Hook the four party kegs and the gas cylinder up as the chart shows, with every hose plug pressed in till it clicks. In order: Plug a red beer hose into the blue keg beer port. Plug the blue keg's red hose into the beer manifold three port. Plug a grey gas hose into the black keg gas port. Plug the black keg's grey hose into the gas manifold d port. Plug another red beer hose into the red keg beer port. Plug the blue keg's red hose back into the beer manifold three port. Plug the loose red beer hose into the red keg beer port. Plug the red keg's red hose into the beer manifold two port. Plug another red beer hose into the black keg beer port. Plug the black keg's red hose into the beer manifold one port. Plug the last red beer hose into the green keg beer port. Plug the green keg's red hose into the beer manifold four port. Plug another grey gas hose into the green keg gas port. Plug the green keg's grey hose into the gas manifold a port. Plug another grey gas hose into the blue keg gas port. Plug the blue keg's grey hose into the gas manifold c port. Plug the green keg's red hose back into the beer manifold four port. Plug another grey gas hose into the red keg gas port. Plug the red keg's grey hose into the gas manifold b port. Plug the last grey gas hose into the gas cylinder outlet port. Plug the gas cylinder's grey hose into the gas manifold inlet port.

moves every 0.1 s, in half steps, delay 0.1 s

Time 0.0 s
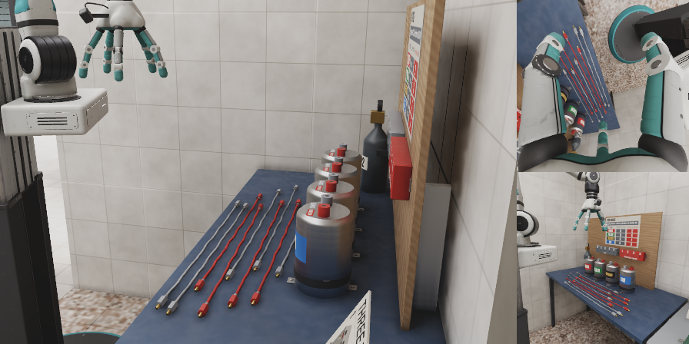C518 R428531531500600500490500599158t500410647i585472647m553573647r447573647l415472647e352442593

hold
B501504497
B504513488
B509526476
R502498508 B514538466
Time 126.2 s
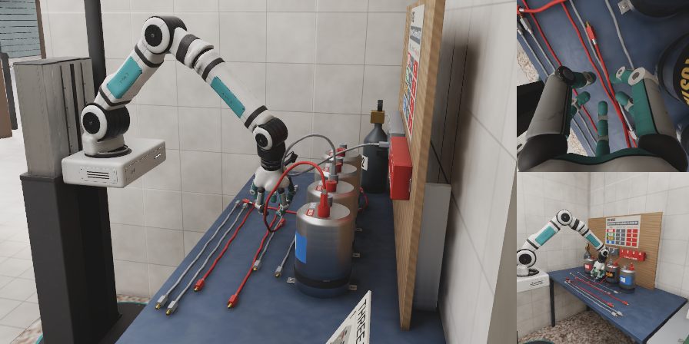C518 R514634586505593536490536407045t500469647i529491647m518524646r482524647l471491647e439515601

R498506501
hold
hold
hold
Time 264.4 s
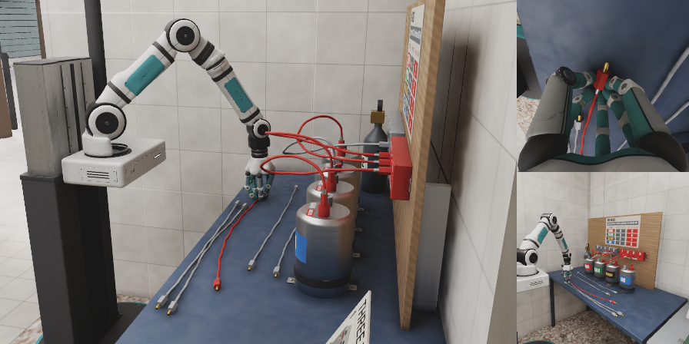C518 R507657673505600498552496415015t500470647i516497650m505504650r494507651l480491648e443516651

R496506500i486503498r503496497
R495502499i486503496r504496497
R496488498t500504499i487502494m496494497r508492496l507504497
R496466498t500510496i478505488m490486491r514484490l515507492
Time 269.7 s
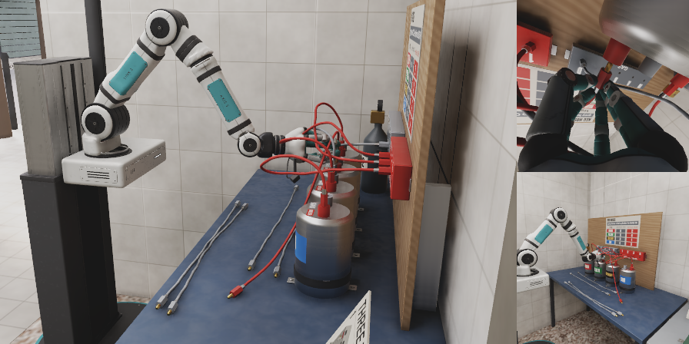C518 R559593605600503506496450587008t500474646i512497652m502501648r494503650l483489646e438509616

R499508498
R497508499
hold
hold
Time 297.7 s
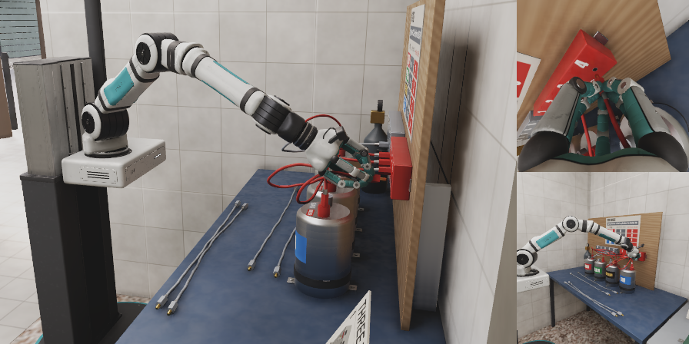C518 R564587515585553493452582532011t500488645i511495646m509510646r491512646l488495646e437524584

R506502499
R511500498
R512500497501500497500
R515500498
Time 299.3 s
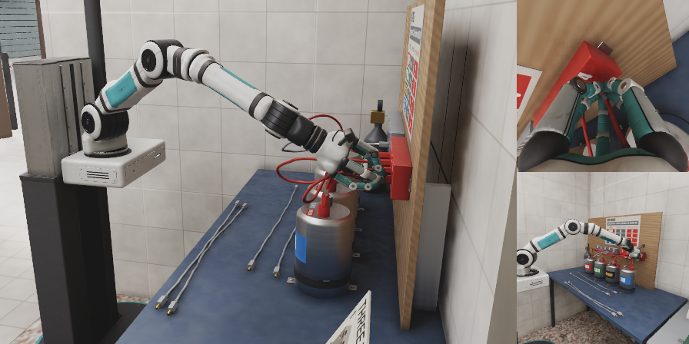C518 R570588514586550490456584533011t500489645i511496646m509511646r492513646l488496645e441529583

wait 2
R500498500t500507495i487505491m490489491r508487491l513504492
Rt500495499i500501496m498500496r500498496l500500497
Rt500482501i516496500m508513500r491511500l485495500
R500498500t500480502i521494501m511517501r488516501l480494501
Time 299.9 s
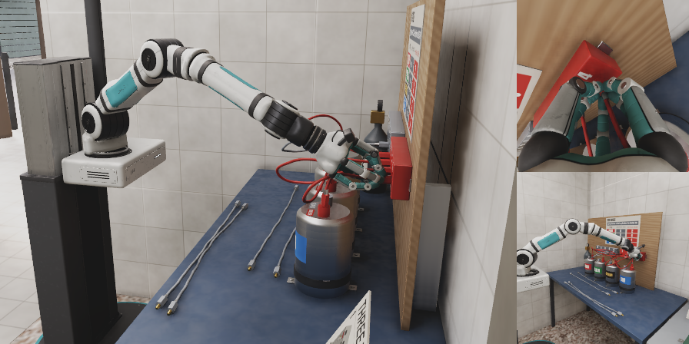C518 R570588514586549490456584533012t500487645i512495646m510511645r491512646l487495645e440528583

Rt500481502i521494502m512518502r488517502l479494502
Rt500491500i512496501m509514501r493509501l488497501
Rt500496500i504499500m506510500r498503500
Rm504506500l499500500
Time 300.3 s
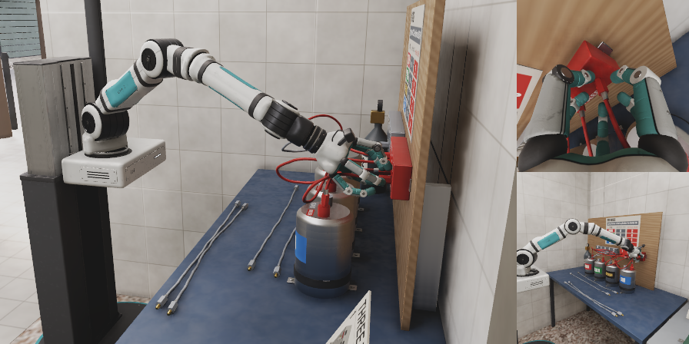C518 R570587514586549490456584532054t500466646i532489646m521529646r480528646l467490646e440528583

hold
Rm500500501
Rm499498501
Rm498497501
R496492500m497496500
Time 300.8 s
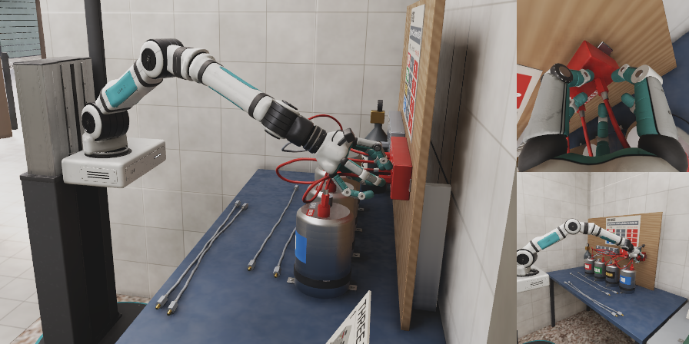C518 R570588514586549490456584532058t500465646i533489646m524533647r479528646l466489646e440528583

R487480498m497496500
R476458498t500501500
R463436501
R456424505
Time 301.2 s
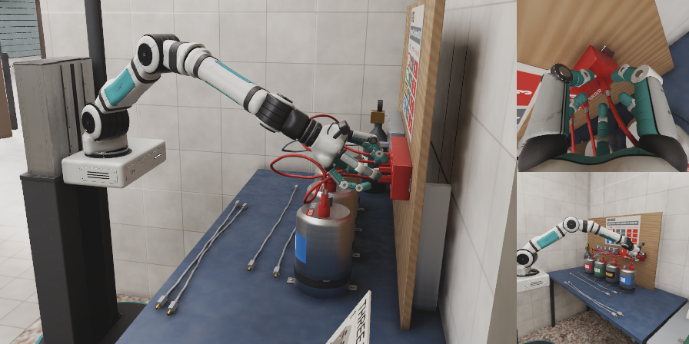C518 R566582513587549490457584532055t500465646i533489646m521529647r480528646l466489646e438525584

R452422505
R443426513495498503500
R427430526486496508500
R414440548479492512500
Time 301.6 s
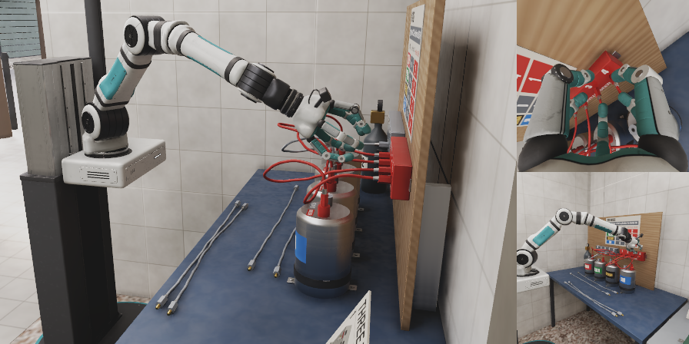C518 R555565515586549489455585529054t500466646i533489646m521529647r480528646l466489646e429514589

R410456571477486516500
R413472588476482519500
R418484597474480520500
R422492601474478520500
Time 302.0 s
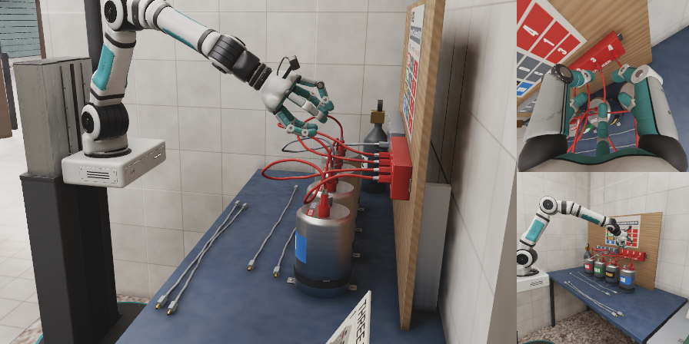C518 R536557531582557488444582509054t500466646i533489646m521529647r480528646l466489646e413499603

R423496603474476520500
R423498603473474518500
R424498605472474516500
R426502606471472514500
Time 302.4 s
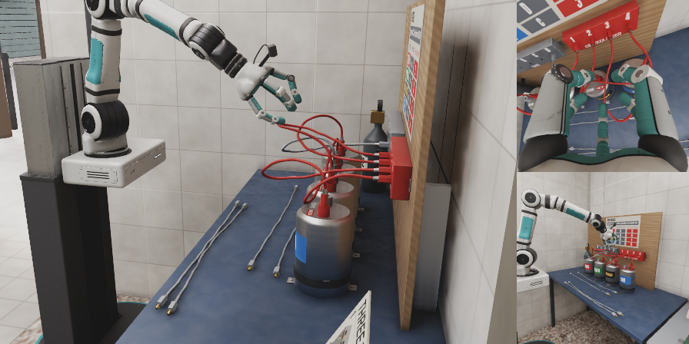C518 R519556554576564489435574482054t500466646i533489646m521529647r480528646l466489646e396491620

R428506607471468514500
R436516605475462517500
R450530604481458523500
R465546602484454528500
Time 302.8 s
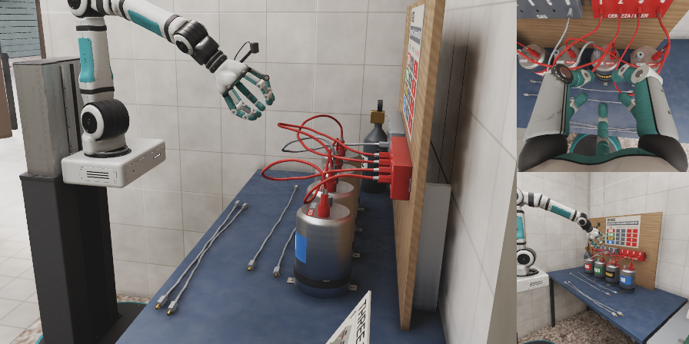C518 R504559577571570494436560451054t500466646i533489646m521529647r480528646l466489646e378490634

R473556600485450530500
R476564598486450527500
R477572599484450524500
R477576599479450519500
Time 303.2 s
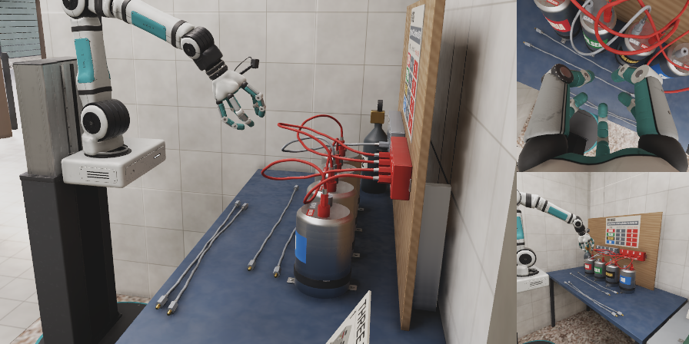C518 R497573600555583507449540424054t500466646i533489646m521529647r480528646l466489646e374491634

R475578596475452512500
R476580590475450508500
R479582587475448505500
R487584580477450509500
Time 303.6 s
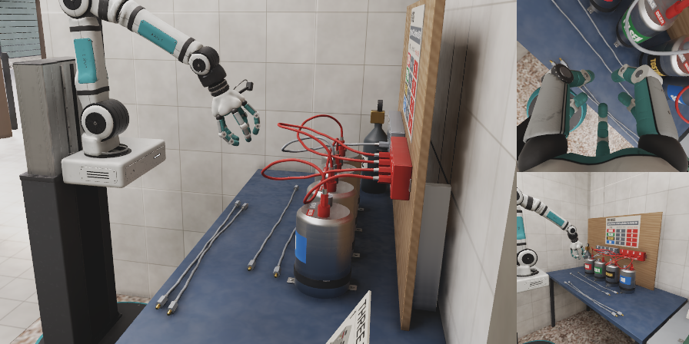C518 R492591621544590508479518404054t500466646i533489646m521529647r480528646l466489646e374490632

R494586573479450515500
R501590569482450520500
R505594564483450522500
R504602558484452524500
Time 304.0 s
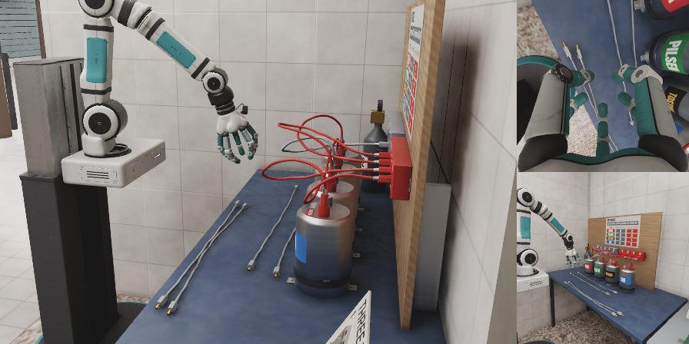C518 R491611637529595507516502401054t500466646i533489646m521529647r480528646l466489646e388490630

R503608549484454524500
R501606534485460522500
R499596519488470519500
R499574505492482514500
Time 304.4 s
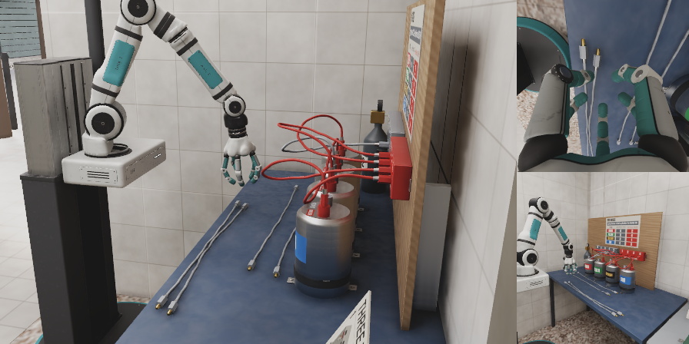C518 R491635647510599501548496412054t500466646i533489646m521529647r480528646l466489646e415495634

R497546499498490508500
R497520499499496503500
R497504499
R497500499500500500500
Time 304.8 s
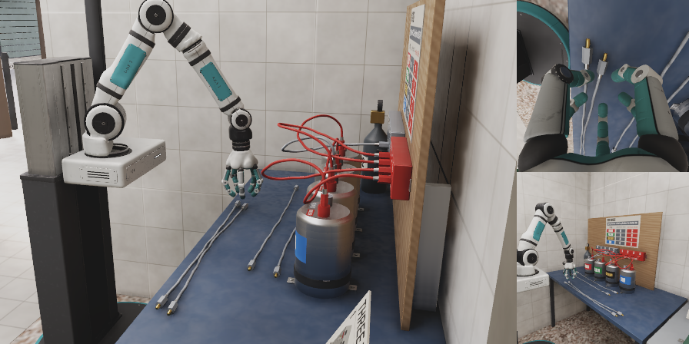C518 R491644647505600498554496416054t500466646i533489646m521529647r480528646l466489646e426501637

R499498498
hold
R499510498500496500500t500502500i498501500m498497499r501498500l502500500
R501534497500488500500t500503499i497501499m497496498r502497499l503501499
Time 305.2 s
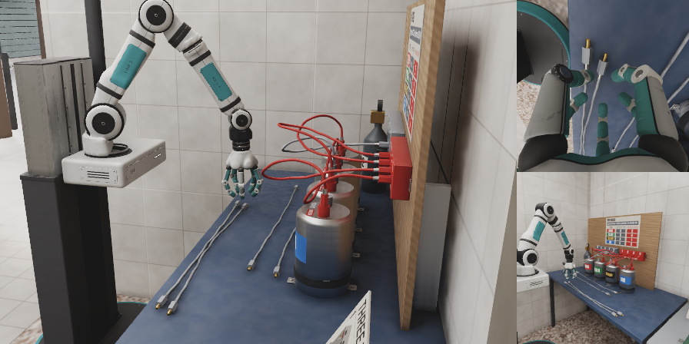C518 R491644647504600498554496416054t500466646i533489646m521529647r480528646l466489646e426501637

R504548495500484500500t500507498i490503497m493490496r506492497l510503497
R502546496500486500500t500501500i499500500m500499500r501499500l501500500
R501536497502492499500t500502499i497501499m498497499r502497499l503501499
R499530498501496497500t500497501i504499502m503504502r498503502l497499502
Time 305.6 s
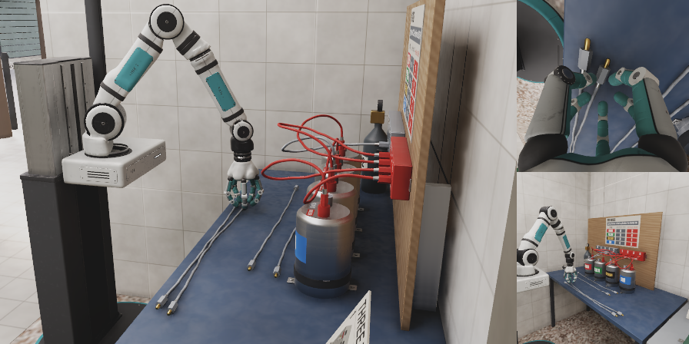C518 R492654647504600499562497422042t500470646i528491645m517523645r483524645l472491645e434505638

R496520498t500501501i500500501m500500501r500500501l500500501
R497510499500500500500t500502501i498500501m499499501r501499501l501500501
R499502498t500503501i497501501r502497501l503501501
Rt500499501i496501501m498497501l503501501
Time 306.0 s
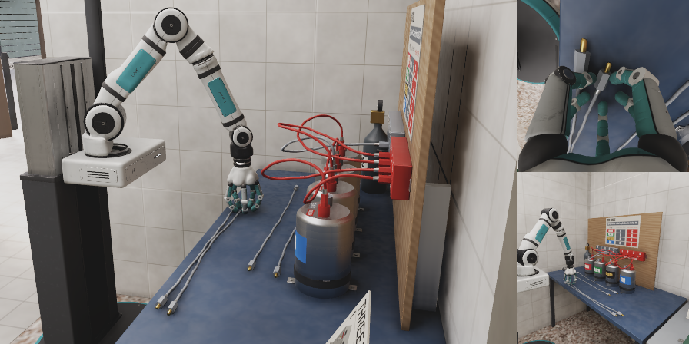C518 R492658647504600499563497423042t500471646i528491646m517523646r483524646l471491646e437508638

Ri495501500m498497500r503496500l504501500
R499504498i494501500m497497500r503496500l505502500
Rt500499500i493501499m497496500r503495500l505502500
Ri493501499m497496500r503496500l504501500
